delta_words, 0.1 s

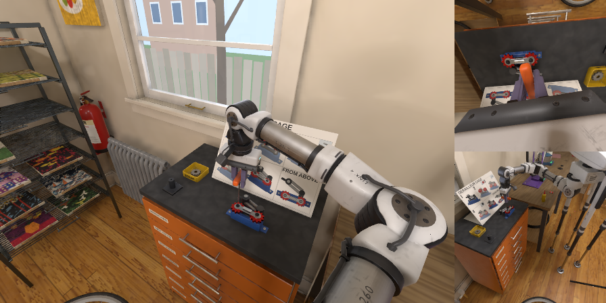R 37 432 490, 0 100 1, -92 0 40, 15. Base. Head -8 33. Camera 595, 0 55 84, 100 0 0

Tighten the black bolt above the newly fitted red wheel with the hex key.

R right 1 down 1 ccw 28 close 15 B500500500
